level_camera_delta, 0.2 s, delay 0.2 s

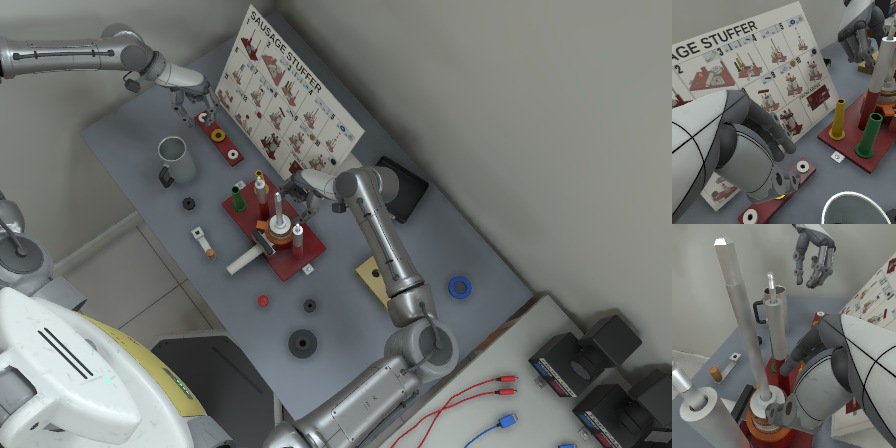R -27 1191 415, -47 79 -40, -64 0 77, 22, tips 14 23 134, 17 77 135, 7 47 80, -11 43 71. L -240 1179 627, 10 91 -40, -97 0 -25, 20, tips 16 -32 134, 26 -69 135, 6 -69 135, -11 -43 72. Base. Camera 1340, 6 95 31, 100 -7 0

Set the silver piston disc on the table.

R494511496500500500501t500500500i500500500m500500500r500500501 L500500500500500500501t500501500i500500500m500500500r501500500 B500500500
